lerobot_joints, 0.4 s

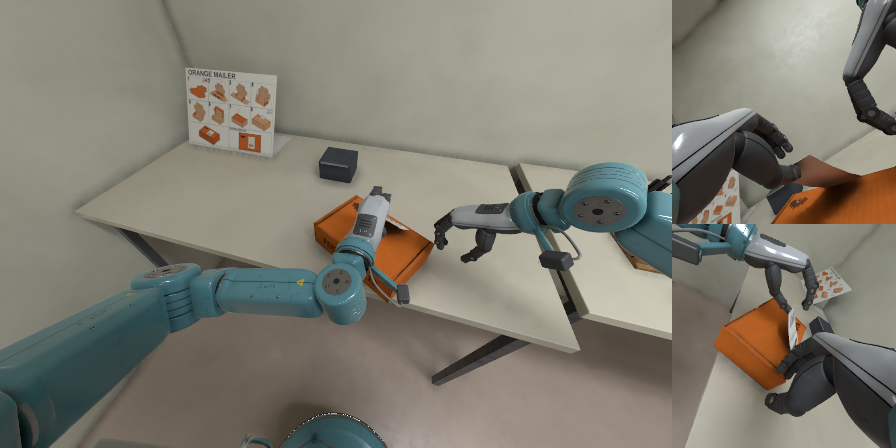R joints 66 63 -52 121 78 -66 3, 477 -213 127, 0 0 -100, 65 76 0, 34, tips 15 22 124, 21 71 125, 4 72 125. L joints 61 14 -82 115 -36 -79 84, 535 -62 167, 76 -27 -59, -60 6 -80, 22, tips 15 -28 125, 21 -65 125, 4 -65 125. Torso joints 228. Base. Head 5 47. Camera 181 6 501, 68 6 -73, 9 -100 0
{"right_j1.pos": 65.5, "right_j2.pos": 62.6, "right_j3.pos": -51.8, "right_j4.pos": 120.9, "right_j5.pos": 77.5, "right_j6.pos": -65.8, "right_j7.pos": 2.8, "right_grip.pos": 35, "right_thumb_x.pos": 15.1, "right_thumb_y.pos": 22.4, "right_thumb_z.pos": 124.4, "right_index_x.pos": 21.3, "right_index_y.pos": 71.3, "right_index_z.pos": 124.9, "right_middle_x.pos": 4.5, "right_middle_y.pos": 71.6, "right_middle_z.pos": 125.1, "left_j1.pos": 60.8, "left_j2.pos": 14.4, "left_j3.pos": -81.9, "left_j4.pos": 114.7, "left_j5.pos": -35.7, "left_j6.pos": -78.7, "left_j7.pos": 84.3, "left_grip.pos": 23, "left_thumb_x.pos": 15.0, "left_thumb_y.pos": -27.7, "left_thumb_z.pos": 124.6, "left_index_x.pos": 20.9, "left_index_y.pos": -64.7, "left_index_z.pos": 125.4, "left_middle_x.pos": 4.2, "left_middle_y.pos": -65.4, "left_middle_z.pos": 125.2, "t1.pos": 228.0, "forward.pos": 0.0, "left.pos": 0.0, "turn_left.pos": 0.0, "pan.pos": 4.9, "tilt.pos": 46.9}

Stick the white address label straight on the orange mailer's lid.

{"right_j1.pos": 65.5, "right_j2.pos": 62.6, "right_j3.pos": -51.8, "right_j4.pos": 120.9, "right_j5.pos": 77.6, "right_j6.pos": -65.7, "right_j7.pos": 2.8, "right_grip.pos": 35, "right_thumb_x.pos": 15.4, "right_thumb_y.pos": 22.6, "right_thumb_z.pos": 124.5, "right_index_x.pos": 21.3, "right_index_y.pos": 71.4, "right_index_z.pos": 124.9, "right_middle_x.pos": 4.5, "right_middle_y.pos": 71.6, "right_middle_z.pos": 125.1, "left_j1.pos": 57.8, "left_j2.pos": 17.8, "left_j3.pos": -85.7, "left_j4.pos": 116.6, "left_j5.pos": -40.7, "left_j6.pos": -79.1, "left_j7.pos": 87.9, "left_grip.pos": 26, "left_thumb_x.pos": 15.2, "left_thumb_y.pos": -25.8, "left_thumb_z.pos": 124.7, "left_index_x.pos": 20.9, "left_index_y.pos": -64.9, "left_index_z.pos": 125.4, "left_middle_x.pos": 4.3, "left_middle_y.pos": -65.6, "left_middle_z.pos": 125.5, "t1.pos": 228.1, "forward.pos": 0.1, "left.pos": 0.0, "turn_left.pos": 0.0, "pan.pos": 4.9, "tilt.pos": 46.9}
